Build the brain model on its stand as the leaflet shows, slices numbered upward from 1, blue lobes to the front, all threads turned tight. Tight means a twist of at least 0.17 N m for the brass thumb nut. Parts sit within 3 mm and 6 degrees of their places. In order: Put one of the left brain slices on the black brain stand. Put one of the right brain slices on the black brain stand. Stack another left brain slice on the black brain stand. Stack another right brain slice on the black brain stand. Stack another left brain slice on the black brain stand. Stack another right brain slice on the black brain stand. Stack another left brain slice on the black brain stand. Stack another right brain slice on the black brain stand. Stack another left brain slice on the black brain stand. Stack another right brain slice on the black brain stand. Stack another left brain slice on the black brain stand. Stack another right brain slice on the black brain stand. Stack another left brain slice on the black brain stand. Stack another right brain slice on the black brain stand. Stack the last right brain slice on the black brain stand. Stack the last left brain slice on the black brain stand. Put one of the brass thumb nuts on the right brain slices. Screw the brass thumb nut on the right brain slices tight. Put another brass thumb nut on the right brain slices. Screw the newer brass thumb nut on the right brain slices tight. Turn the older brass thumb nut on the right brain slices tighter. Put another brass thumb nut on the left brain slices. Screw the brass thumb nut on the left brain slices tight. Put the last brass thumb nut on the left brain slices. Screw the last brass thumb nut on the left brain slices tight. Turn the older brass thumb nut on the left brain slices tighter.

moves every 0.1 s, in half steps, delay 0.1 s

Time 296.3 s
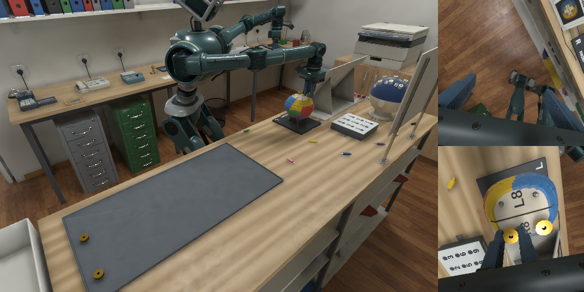C533 R610619542500600500443500582022e539568516 L581590633501600500487500401110e543559694

R498502502500400500507
R500502502500384500500
R500500500500382502500
R500500500500384502500
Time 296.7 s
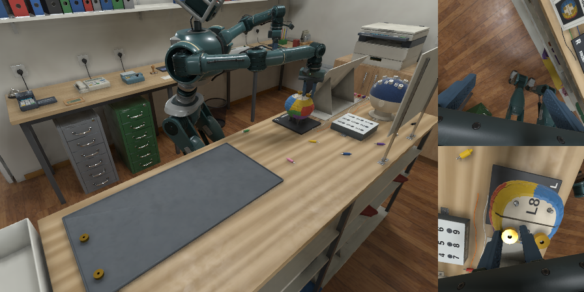C533 R610619542501600500406501535029e539568516 L581590633501600500487500401110e543559694

R500500500500384500500
R500500498500382500500
R500500498500382500500
R500500500500384500500
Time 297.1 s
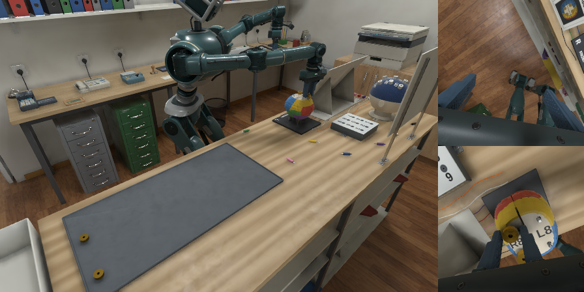C533 R610619542500600500414500449029e539568516 L581590633501600500487500401110e543559694

R500500500500384500500
R500500500500384500500
R500500500500384500500
R500500500500382500500
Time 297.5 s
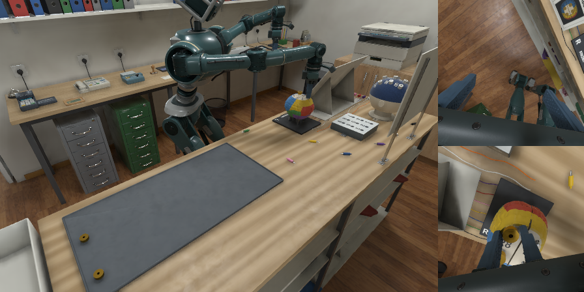C533 R609619542500600500486500401029e539568516 L581590633501600500487500401110e543559694

R500500500500382502500
R502500500500384502500
R502500502500384500500
R500500500500384500500
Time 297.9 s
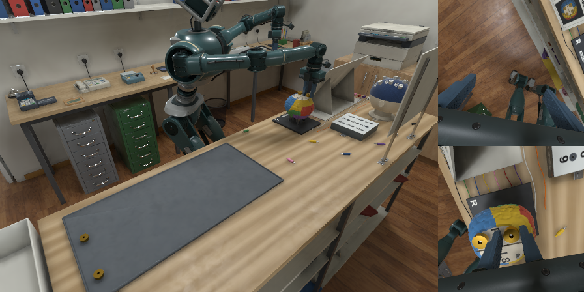C533 R610619542499600500569500428029e539568517 L581590633501600500487500401110e543559694

R500500500500382500500
R500500500500384500500
R500500500500384500500
R500500500500382502500
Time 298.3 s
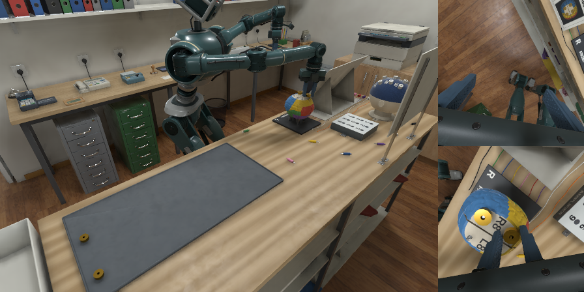C533 R610619542500600500600500508029e539568516 L581590633501600500487500401110e543559694

R500500500500384502500
R500500500500384500500
R500500498500384500500
R500500500500382500500
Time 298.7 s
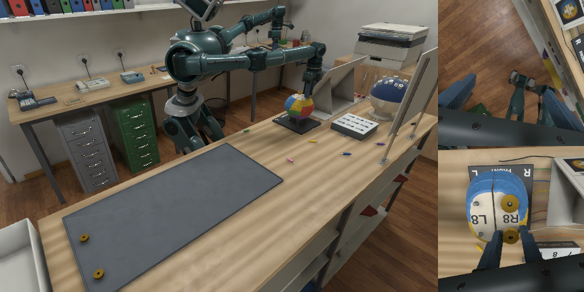C533 R610619542500600500556500583029e539569516 L581590633501600500487500401110e543559694

R500500500500390500500
R500500500500434500500
R500500500500478500500
hold
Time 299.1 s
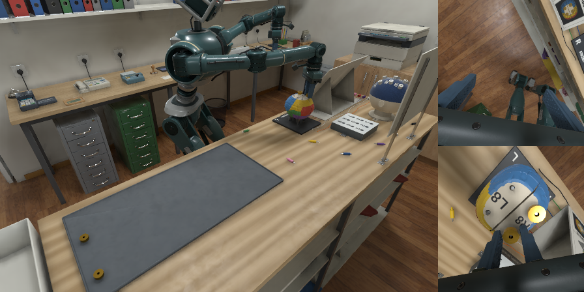C533 R610619542500600500486500599029e539569516 L581590633501600500487500401110e543559694

hold
R500500500500550500484
R500500500500600500500
R500500500500616500500
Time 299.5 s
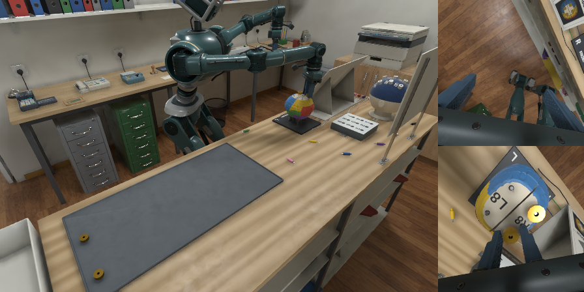C533 R610619542500600500499500600025e539569516 L581590633501600500487500401110e543559694

R500500500500616500500
R500500500500616500500
R500500500500618500500
R500500500500618500500
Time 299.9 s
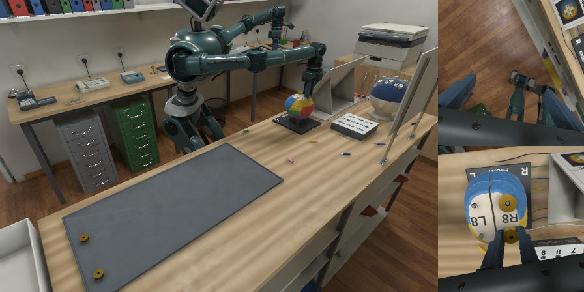C533 R610619542500600500577500563022e539569516 L581590633501600500487500401110e543559694

R500500500500616500500
R500500500500616500500
R498500500500618500500
R498500500500616498500
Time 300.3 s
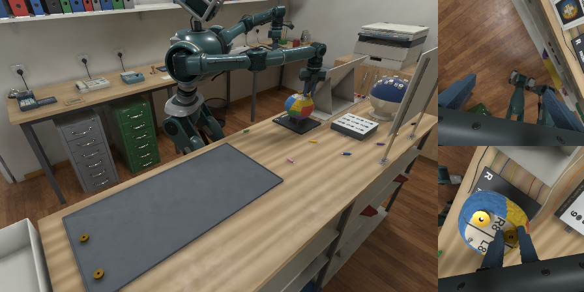C533 R610619542500600500598500479022e539568517 L581590633501600500487500401110e543559694

R498500500500616500500
R498500500500618500500
R498500500500618500500
R498500500500616500500
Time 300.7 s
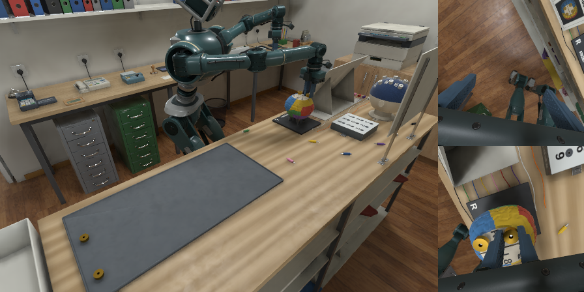C533 R610619542500600500545500410022e539568516 L581590633501600500487500401110e543559694

R498500500500616500500
R498500502500616500500
R498502502500616500500
R498502502500616500500
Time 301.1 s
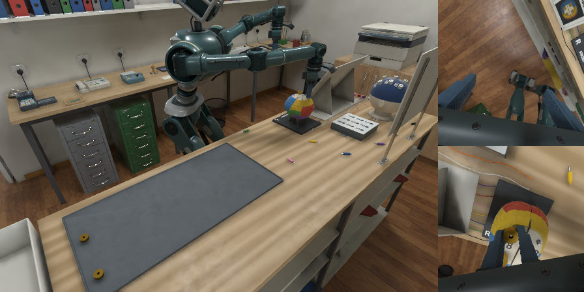C533 R610619542500600500458500409022e539568516 L581590633501600500487500401110e543559694

R498502502500616500500
R498502502500618500500
R498502502500618500500
R498502502500616500500
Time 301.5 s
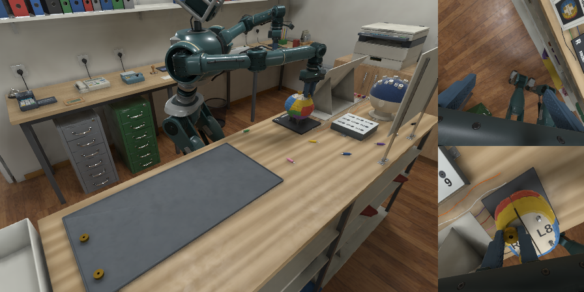C533 R610619542500600500403500476022e539568516 L581590633501600500487500401110e543559694

R498502502500616500500
R498502502500616500500
R500502502500608500500
R500502502500568500500
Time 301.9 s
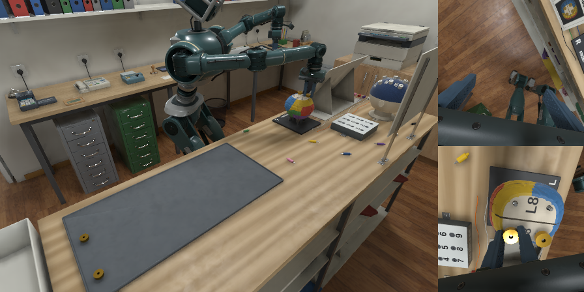C533 R610619542500600500421500561022e539568516 L581590633501600500487500401110e543559694

hold
hold
hold
R500502502500450500510
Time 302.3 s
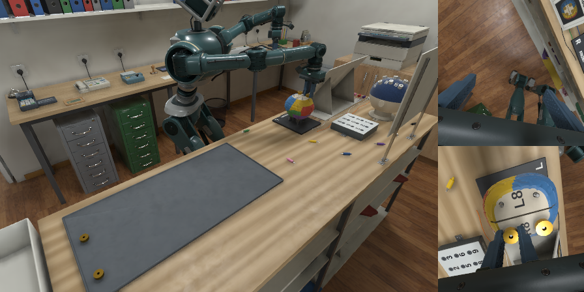C533 R610619542500600500442500582022e539568516 L581590633501600500487500401110e543559694

R500502502500400500507
R500500500500384500500
R500498498500384500500
R500500498500384500500
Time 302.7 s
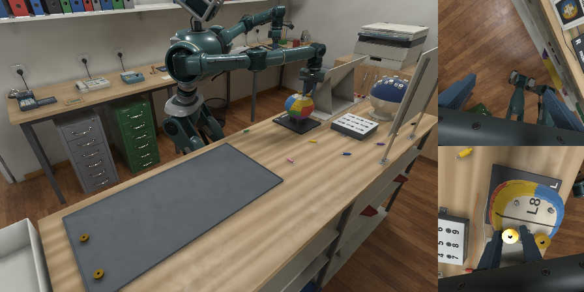C533 R610620542500600500406500535029e539568516 L581590633501600500487500401110e543559694

R500500500500384500500
R500500500500382500500
R500500500500382500500
R500500500500384500500
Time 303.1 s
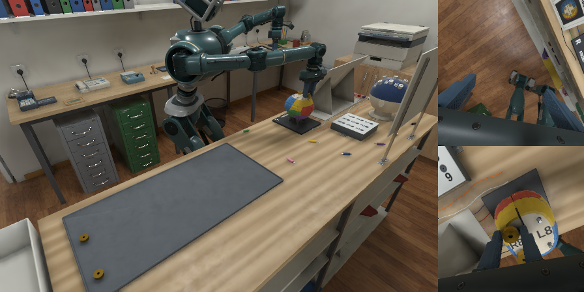C533 R610619542500600500414500449029e539568516 L581590633501600500487500401110e543559694

R500500500500384500500
R500500500500382500500
R500500500500384500500
R500500500500384500500
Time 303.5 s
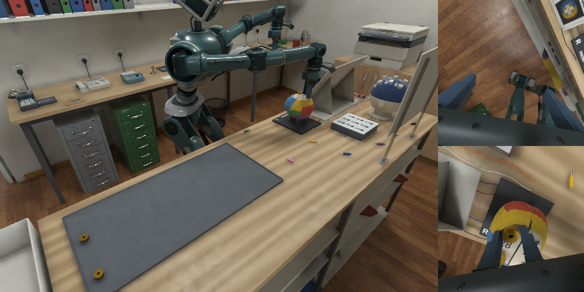C533 R610619542500600500487500401029e539568516 L581590633501600500487500401110e543559694

R500500500500382500500
R500500500500384500500
R500500500500384500500
R500500500500382500500
